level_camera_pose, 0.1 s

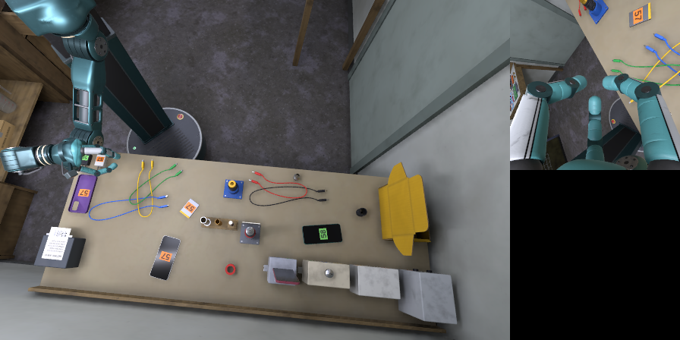R -461 798 286, 73 67 13, -66 74 -12, 25, tips 0 -21 152, 18 10 152, -18 10 152. Base. Camera 1072, 1 95 30, 100 -1 0
R385699321573567513434574488025t500500500i500500500m500500500 B500500500

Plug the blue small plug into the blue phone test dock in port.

R385704321573567513434574488025
